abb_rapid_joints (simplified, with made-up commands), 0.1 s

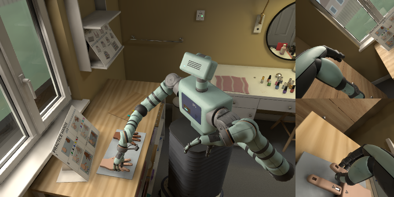R joints 52 22 -43 82 53 -77 47, 570 -30 832, 0 0 -100, 89 46 0, 11, tips 12 26 104, 18 49 106, 3 51 105. L joints -3 83 62 123 131 -90 37, 355 364 1250, 38 -18 -91, -82 38 -42, 81, tips 13 10 103, 18 -89 104, 3 -90 105. Torso joints 253. Base. Camera 783 802 1930, -37 -73 -58, -88 47 -3
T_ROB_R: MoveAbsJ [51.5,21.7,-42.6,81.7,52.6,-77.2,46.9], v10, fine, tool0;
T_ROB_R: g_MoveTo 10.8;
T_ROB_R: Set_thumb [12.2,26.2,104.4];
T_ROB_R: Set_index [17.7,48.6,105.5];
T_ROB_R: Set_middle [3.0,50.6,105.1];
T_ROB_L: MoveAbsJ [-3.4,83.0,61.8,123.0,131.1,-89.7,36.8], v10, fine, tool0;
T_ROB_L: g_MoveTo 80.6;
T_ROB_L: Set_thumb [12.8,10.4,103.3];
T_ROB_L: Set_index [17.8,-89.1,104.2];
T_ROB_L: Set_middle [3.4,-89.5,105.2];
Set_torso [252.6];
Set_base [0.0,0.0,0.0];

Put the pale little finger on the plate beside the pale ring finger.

T_ROB_R: MoveAbsJ [51.3,21.0,-42.8,81.2,51.1,-77.3,48.6], v30, fine, tool0;
T_ROB_R: g_MoveTo 0.0;
T_ROB_R: Set_thumb [13.5,38.0,100.9];
T_ROB_R: Set_index [17.1,40.8,102.7];
T_ROB_R: Set_middle [3.2,47.7,104.0];
T_ROB_L: Set_thumb [12.7,10.3,103.3];
T_ROB_L: Set_index [17.8,-89.1,104.3];
